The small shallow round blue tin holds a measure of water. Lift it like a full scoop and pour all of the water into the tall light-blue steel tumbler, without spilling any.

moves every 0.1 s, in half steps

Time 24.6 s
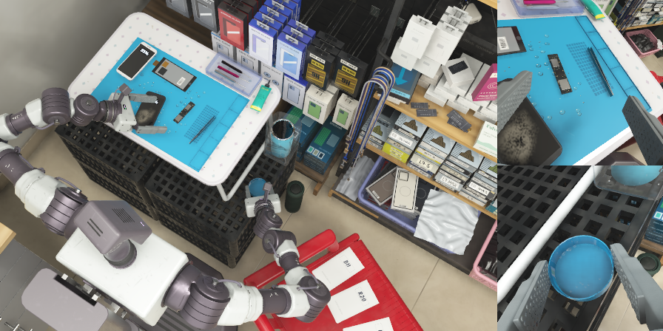C568 R498993431487562578599500516064e532923322 L425909457580556522533489406104e310878423

R502498499500500500514
hold
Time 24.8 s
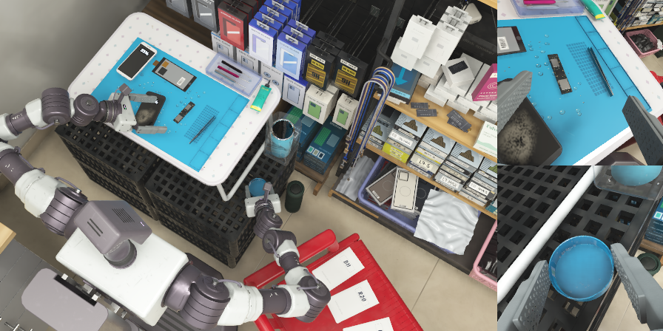C568 R498993431487562578599500516068e532923322 L425909457580556522533489406104e310878423

hold
hold
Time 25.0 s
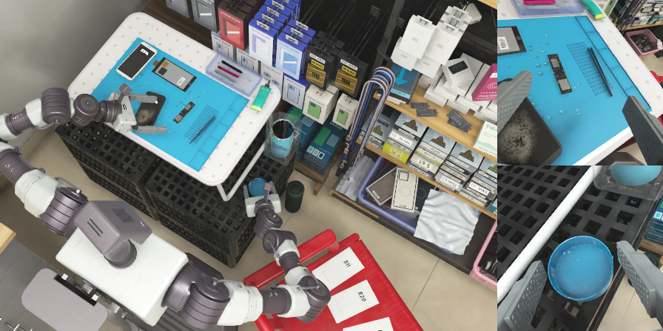C568 R498993431487562578599500516079e532923322 L425909457580556522533489406104e310879423

R499498498
R500492497
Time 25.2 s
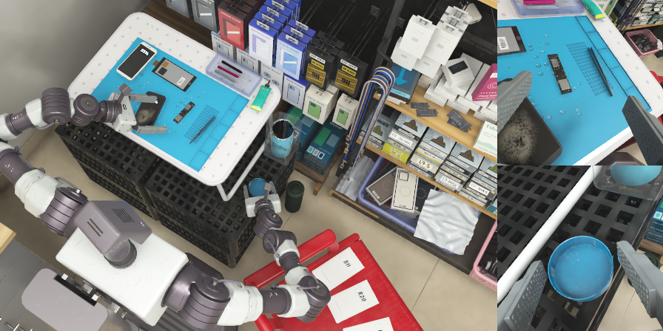C568 R498993431487562578599500516079e532923322 L425909457580556522533489406104e310879423

R501482494
R504464486
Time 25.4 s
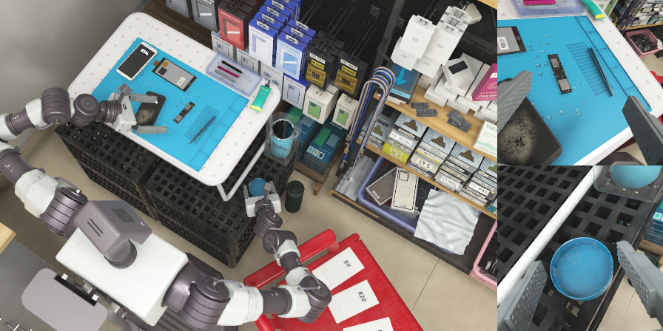C568 R498991430487562578599500516079e532922322 L425909457580556522533489406104e310879423

R505448478
R509432467
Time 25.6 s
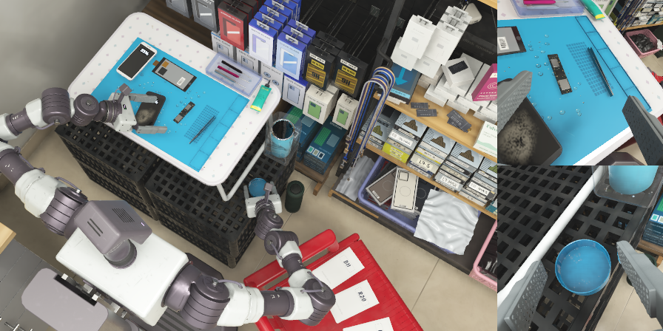C568 R499986428488562578599500516079e535920319 L425909457580556522533489406104e310879423

R515426457
R515430452
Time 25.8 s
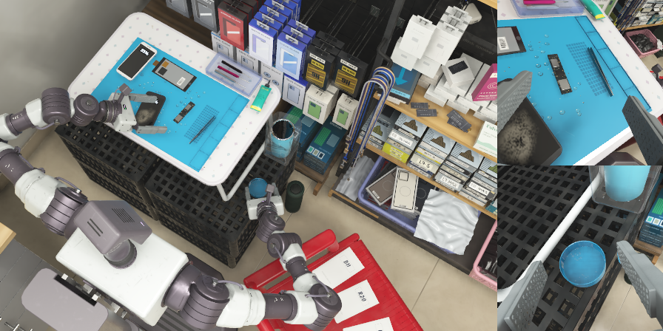C568 R500979424488562578599500516079e538916315 L425909457580556522533489406104e310879423

R514438453
R511454463
